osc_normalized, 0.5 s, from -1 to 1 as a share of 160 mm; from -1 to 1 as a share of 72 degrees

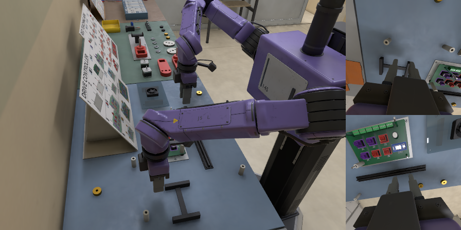R 400 -160 132, 0 0 -100, -10 -99 0, 30. L 595 142 88, -1 0 -100, -10 -99 1, 31. Base. Camera 707 562 696, -26 -72 -64, -95 32 3

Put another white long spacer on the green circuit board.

[0.000, 0.000, 0.000, 0.000, 0.000, 0.000, 0.36, 0.191, 0.210, -0.129, 0.000, 0.000, 0.000, 0.34, 0.000, 0.000, 0.000]
